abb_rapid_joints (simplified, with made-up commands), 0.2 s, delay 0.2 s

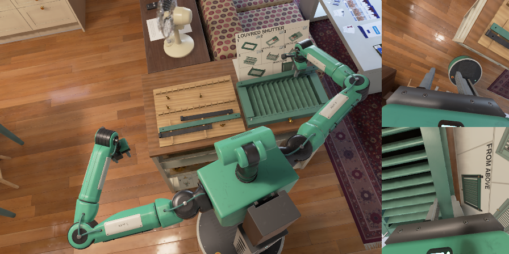R joints 106 76 -121 78 -82 76 -73, 546 -646 75, 0 2 -100, 96 -28 0, 29. L joints 99 82 -78 122 -77 107 42, 424 419 269, 0 0 -100, -1 -100 0, 52. Torso joints 610. Base. Camera -218 244 1504, 45 -12 -88, -43 -90 -10
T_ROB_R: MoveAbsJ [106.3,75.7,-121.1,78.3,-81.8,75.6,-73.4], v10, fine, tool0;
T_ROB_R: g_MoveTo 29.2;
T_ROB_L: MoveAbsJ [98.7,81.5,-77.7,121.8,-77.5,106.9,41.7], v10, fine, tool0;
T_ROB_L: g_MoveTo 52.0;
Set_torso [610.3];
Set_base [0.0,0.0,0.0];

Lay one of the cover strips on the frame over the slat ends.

T_ROB_R: MoveAbsJ [105.2,74.2,-121.0,76.4,-81.3,75.1,-73.9], v40, fine, tool0;
T_ROB_R: g_MoveTo 0.0;
